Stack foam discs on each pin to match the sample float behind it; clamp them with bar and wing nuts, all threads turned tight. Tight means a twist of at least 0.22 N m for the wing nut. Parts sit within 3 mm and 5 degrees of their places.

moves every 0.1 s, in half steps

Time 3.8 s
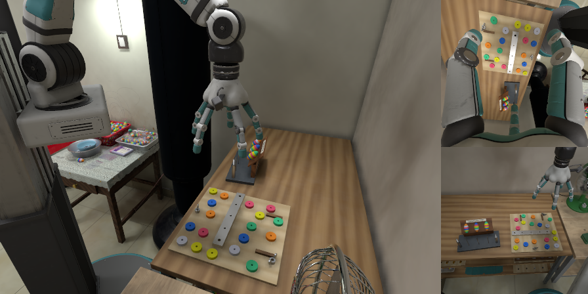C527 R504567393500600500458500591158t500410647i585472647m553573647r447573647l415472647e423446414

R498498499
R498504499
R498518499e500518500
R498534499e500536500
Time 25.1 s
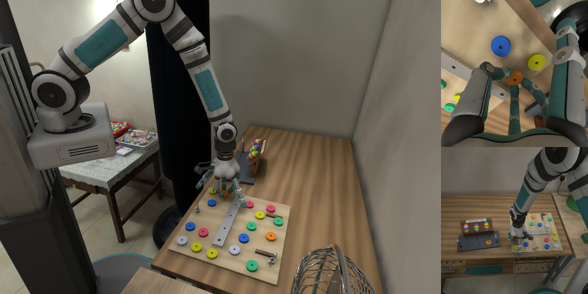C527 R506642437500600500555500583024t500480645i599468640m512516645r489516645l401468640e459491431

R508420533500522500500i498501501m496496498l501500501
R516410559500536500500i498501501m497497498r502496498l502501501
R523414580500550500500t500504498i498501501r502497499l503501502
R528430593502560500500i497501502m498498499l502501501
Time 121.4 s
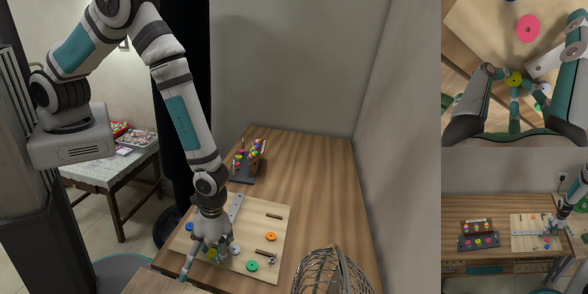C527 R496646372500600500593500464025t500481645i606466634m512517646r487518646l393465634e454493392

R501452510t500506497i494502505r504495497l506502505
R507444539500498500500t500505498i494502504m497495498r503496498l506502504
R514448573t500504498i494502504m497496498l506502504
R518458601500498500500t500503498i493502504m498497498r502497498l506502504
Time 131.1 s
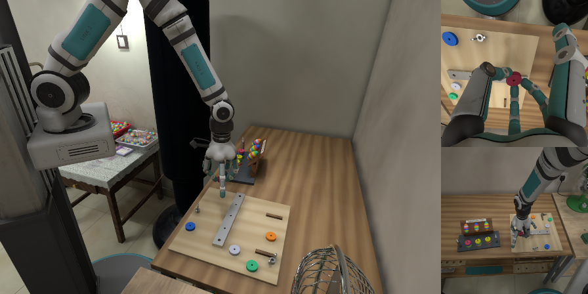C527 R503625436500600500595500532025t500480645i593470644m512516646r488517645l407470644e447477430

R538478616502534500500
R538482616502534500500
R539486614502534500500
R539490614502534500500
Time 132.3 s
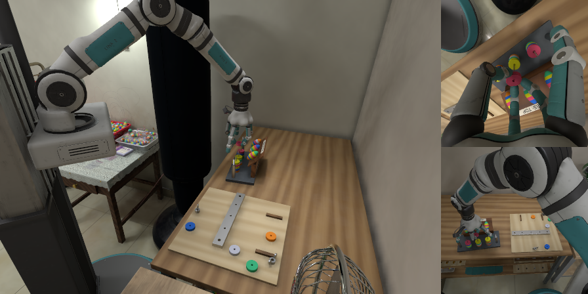C527 R522621494500600500597500474024t500480645i590471645m512516646r488517645l411471645e453493457

hold
hold
Rl499500499
R499498496t500503499i501500499
Ri502500499r502498499l497499498
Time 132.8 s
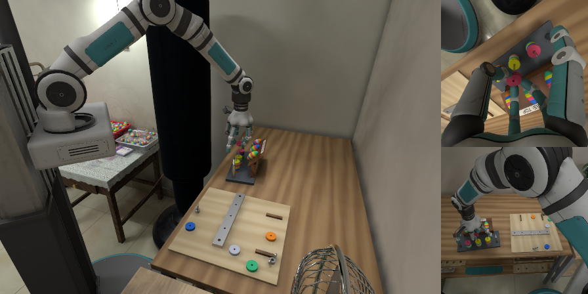C527 R522621494500600500597500475025t500480645i590471645m511516646r488517646l410471645e453493457

Ri503499499
Rt500503499i503499499m499498499r501498499l497499498
Rt500502499i503499498l496499498
R501500496i503499498m499499499r501499499l495498498
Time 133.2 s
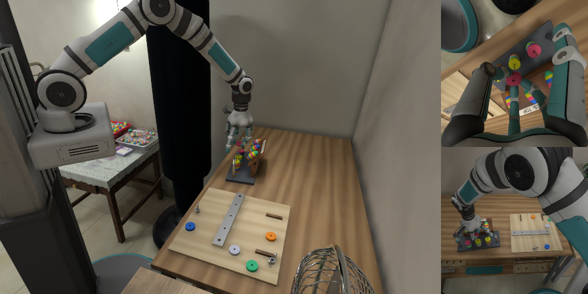C527 R522621494500600500597500475025t500480646i594470643m512516646r487517646l406470643e453493457

R500516498t500501499i505498497m500499500l495498497
R498532500i505498497r501499500l496498497
R498538502t500502499m499499500l497499498
R500538500t500504499i501500499m498497499r502497499l499500500
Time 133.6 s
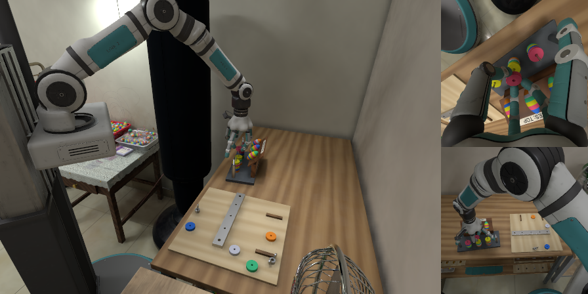C527 R523628494500600500597500475026t500479646i599468640m512517646r487518646l401468640e455496458

R498542498i498501501l502501501
R498542498t500503499m498498499r502498499
R498528498t500500499i500500501m500499500r501499500l501500500
R498510498t500499500i501499499m500501500r500501500l498499499
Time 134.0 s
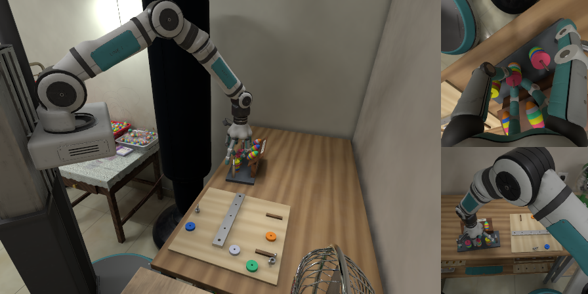C527 R522635494500600500597500475026t500479646i598468641m512517647r487518647l403468641e458501459

R498500498t500499500m501501500r499501500
Rt500499500
Rt500498500m501501500r499501500
R500498498t500496500i501500500m502503500r498503500
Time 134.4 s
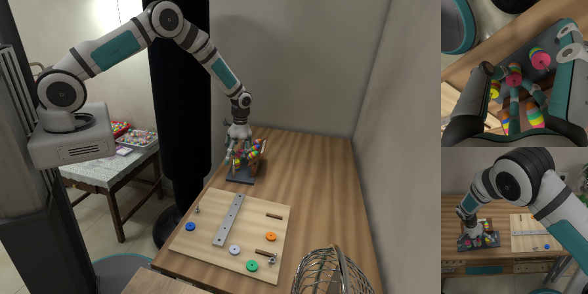C527 R522635494500600500597500475030t500477646i598468640m513518647r486519647l401468640e458501459

hold
R500488498i505499497m503503500l495499497
R498464498t500498500i509497494l491497493
R499440492t500497501i510497492m502503500r499502500l490497492
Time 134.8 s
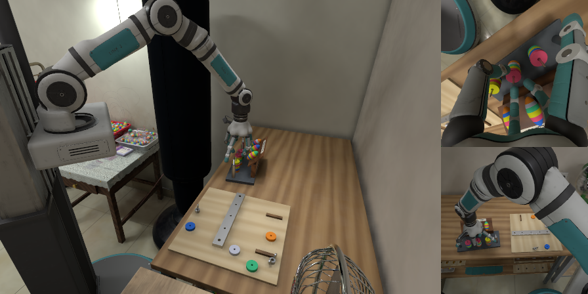C527 R523631494500600500597500475037t500474646i606466636m516521647r484522647l395466636e457499459

R497426481500498500500t500496501i508497493m502503500r498503500l491497493
R496432457500496500500i504499496l494498495
R493460418500490500500t500498500i502499498
R489488387500486502500l499500499
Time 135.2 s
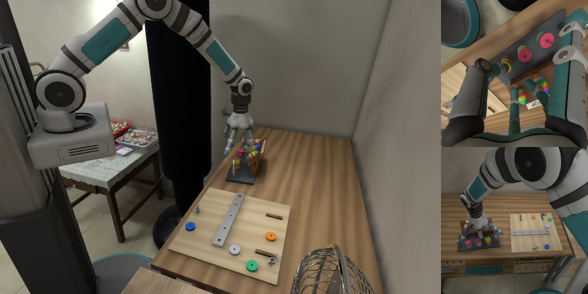C527 R521620482500600500598500480043t500470647i607465634m517524647r483524647l390464632e452489452

R487500373500484502500l497499497
R488506369500484500500l497499497
R488512369500484500500l497499497
R488516369498484500500
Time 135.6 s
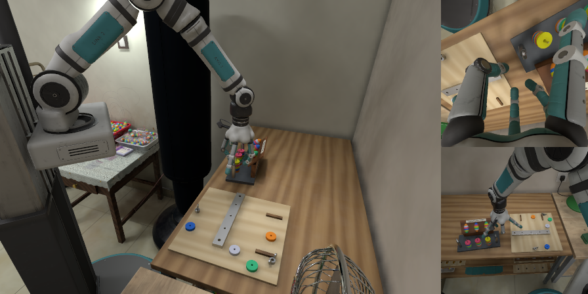C527 R519621457500600501600500490044t500470647i607465635m517524647r482524647l389464631e452484439

R486522369498484500500
R486524371498484500500
R488524371498484500500
R488522371500484500500
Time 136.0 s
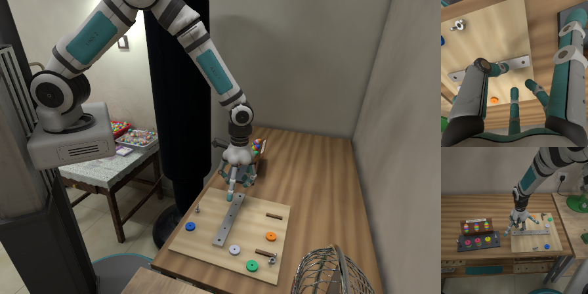C527 R516627426500600501600500504044t500470647i607465635m517524647r482524647l389464631e454484426

R488522371500484500500
R486524371498484500500
R485524373498484500500
R487524373498486500500
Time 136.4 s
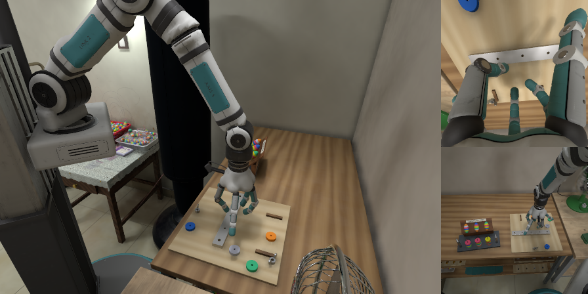C527 R514632401500600501599500515044t500470647i607465635m517524647r482524647l389464631e455486411

R489522375498486500500
R489520389498486500500
R489514416498488500500
R493508449
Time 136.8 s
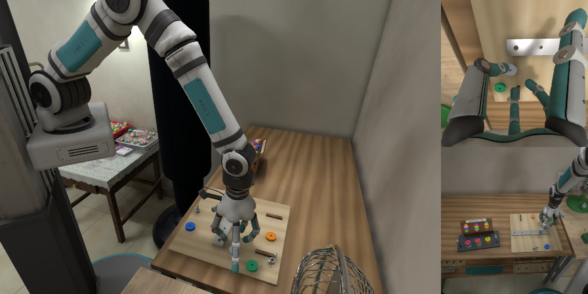C527 R512637376500600501597500526044t500470647i607465635m517524647r482524647l389464631e456491398

R497502477498498500500
hold
R498498502
hold
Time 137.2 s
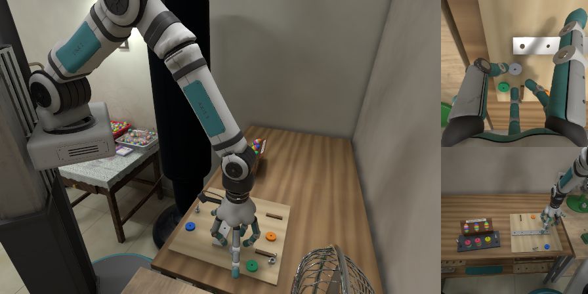C527 R512637374500600500597500526044t500470647i607465635m517524647r482524647l389464631e456492396

hold
hold
R497496504
hold
hold
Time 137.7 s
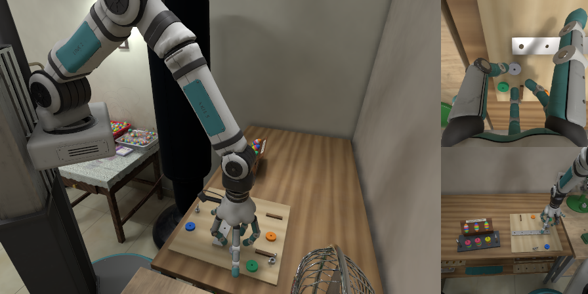C527 R512637375500600500597500526044t500470647i607465635m517524647r482524647l389464631e456492397

hold
R498518502
R498538502t500502500i506499494m499498500r501498500
R498544502t500505500m497496500r503496500
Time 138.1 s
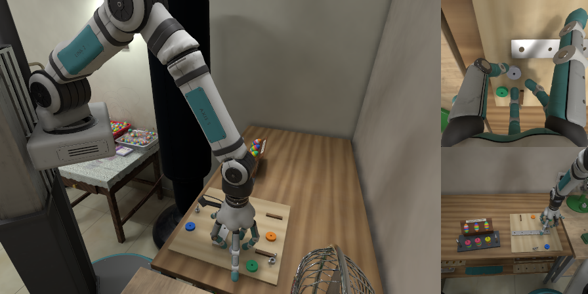C527 R512642375500600500597500526042t500471647i607465634m517523647r483524647l389464631e458495396

R498534500m497496500r503496500
R496522499t500505500m497496500r503496500
R498510500t500501499m499499499r501499499l498499498
Rt500505498i503499497m497496498r503496498l500500499
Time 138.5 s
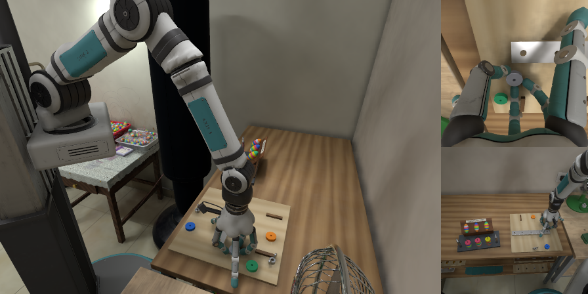C527 R512647375500600500597500526032t500476646i608465633m514519646r486520646l389464631e460499395

Rt500502500i504498496m499498500r502498500l498500498
Rt500502499m499498499r501498499l499500499
Rt500505498i501499499m497496498r503496498l501500500
R498494502t500508496i497501502m495494497r504494497l504501503
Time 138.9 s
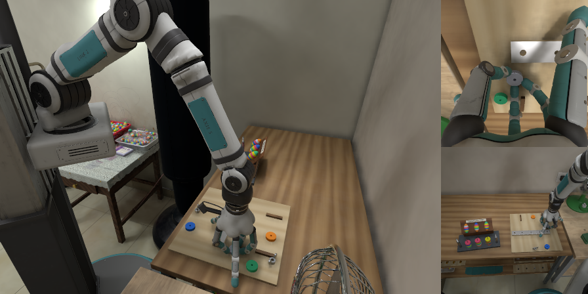C527 R512647375500600500597500526027t500479645i608465633m513517645r487518645l392465634e460499395

R498474502i495502504l506502505
R499452510i495502504l504501503
R501444538500504500500i497501502m496495497l502501502
R504446571500508500500t500507497i499500501r504495497l501500501
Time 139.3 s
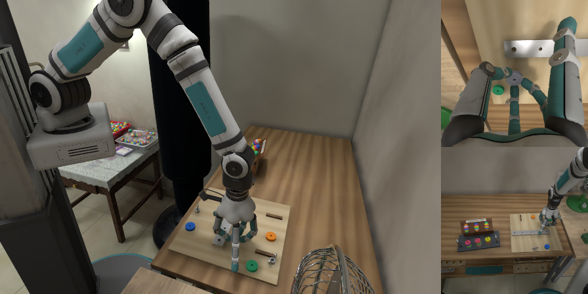C527 R512637381500600500597500524025t500480645i599468641m512516645r488517645l399467640e457493398

R508454600500510500500
R510462615500512500500
R512468619502514500500
R512468619502514500500i501500499l500501500
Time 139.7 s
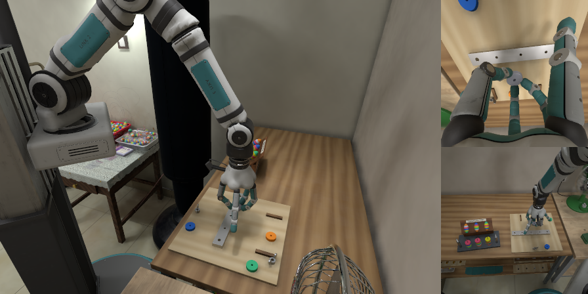C527 R515630405500600500599500514024t500481645i599468640m512516645r488516645l400467640e455486412

R512468619502514500500
R512468619502514500500
R510470618502512500500
R512470621500512500500
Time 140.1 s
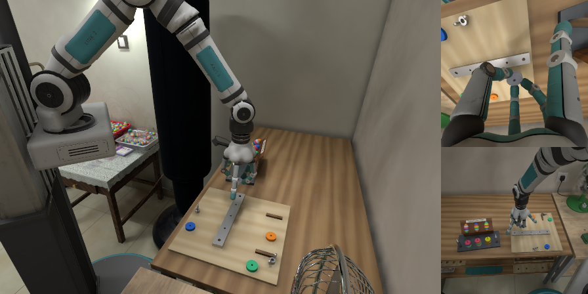C527 R518623431500600500600500504023t500481645i596469643m512516645r489516645l403469642e453483425

R512474621500514500500
R512478621502514500500
R512484619502514500500
R512488621502514498500
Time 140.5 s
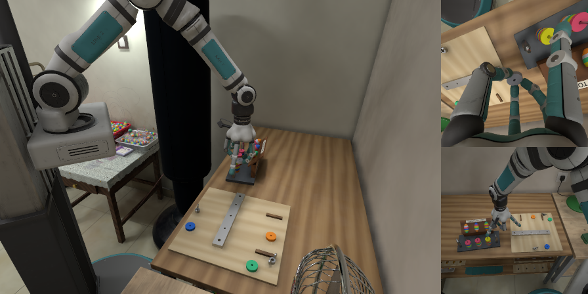C527 R521619458500600499600500493023t500481645i596469643m512516645r489516645l403469642e452483438

R514492621502514498500
R512496621502512500500
R512502621502512500500t500504498r503496498l497498498
R512504621502514500500
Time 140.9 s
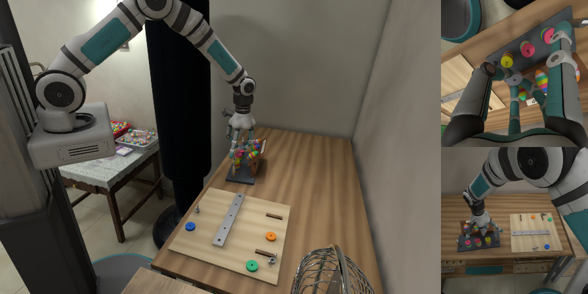C527 R523619485500600500599500484023t500481645i596469643m512516645r489516645l403469642e453489451

R512506617502514500500
R511506609502512498500
R509504584500510498500
R505500555500506500500
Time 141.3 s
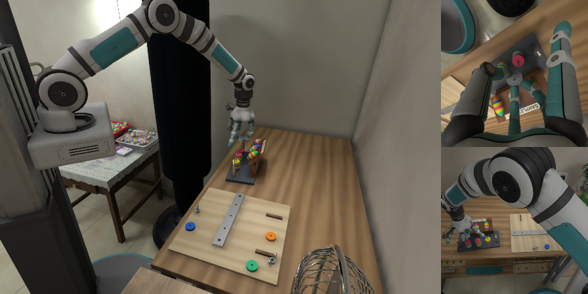C527 R526621506500600499597500475023t500481645i596469643m512516645r489516645l401467640e454498462

R503500525502502500500
Rr502496498
R498498498
hold
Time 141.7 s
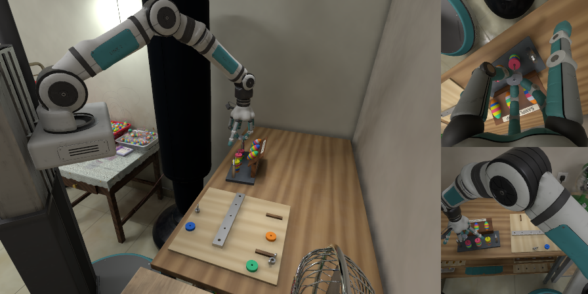C527 R526621509500600500597500475023t500481645i596469643m511516645r488516645l400467640e455500463

hold
hold
R501498496
R501498494
hold
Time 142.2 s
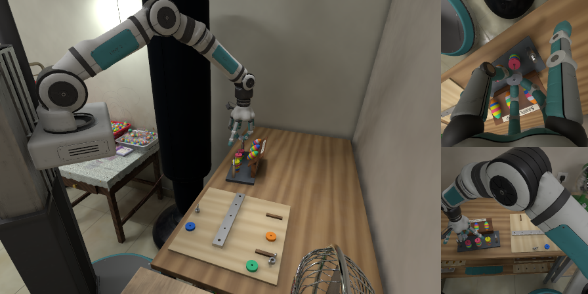C527 R526621508500600500597500475023t500481645i596469643m511516645r488516645l400467640e455500463

hold
hold
R500516498
R501534496
R499540496
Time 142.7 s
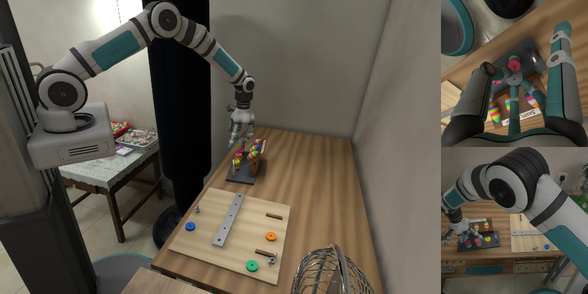C527 R526625508500600500597500475023t500481645i596469643m511516645r488516645l400467640e456503464

R498538498
R498540498
R498542498t500503499i503499498m498497499r502498499
R500528498t500501500i501500499m499499500r501499500
